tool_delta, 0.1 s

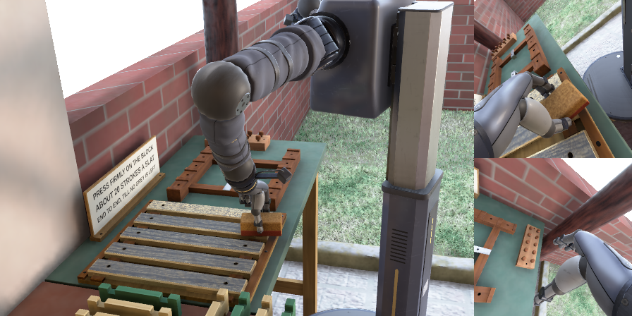R 113 406 1679, 0 100 0, -83 0 55, 96, tips 15 -12 123, 21 106 124, 4 106 125, -13 107 122, -28 104 102. L 20 649 1121, 0 100 0, -29 0 -96, 47, tips 26 -14 124, 23 -77 125, 6 -74 125, -10 -43 56, -22 -42 51. Base. Camera 691, -2 39 92, 100 5 0

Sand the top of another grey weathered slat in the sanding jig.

R501502500500500500500 L455502505500500500485t497455485i499522495m499519493r500501500l500500500 B500500500
